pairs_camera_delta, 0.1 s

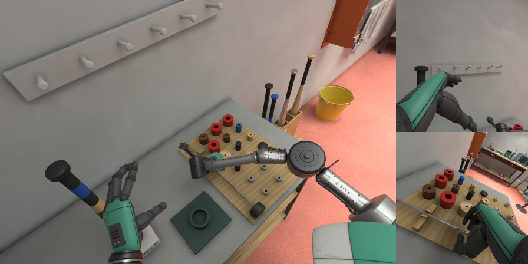R 58 150 921, -6 50 87, 77 -53 35, 14, tips 17 26 106, 18 66 108, 6 44 74, -10 40 66, -22 40 60. L -114 125 480, 26 -38 89, 54 82 20, 96, tips 15 12 123, 21 -106 124, 4 -106 125, -13 -107 122, -28 -104 102. Base. Camera 839, -11 -66 -75

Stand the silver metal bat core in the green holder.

R: position x=+3 y=+9 z=+10 grip=-4 thumb thumb_x=+0 thumb_y=+2 thumb_z=+0 index index_x=+0 index_y=-5 index_z=+0 middle middle_x=+0 middle_y=+0 middle_z=-1 ring ring_x=+0 ring_y=+0 ring_z=+0 little little_x=+0 little_y=+0 little_z=+0 | L: position x=+0 y=+0 z=+0 index index_x=+0 index_y=+0 index_z=+0 middle middle_x=+0 middle_y=+0 middle_z=+0 | base forward=+0 left=+0 turn_left=+0.0
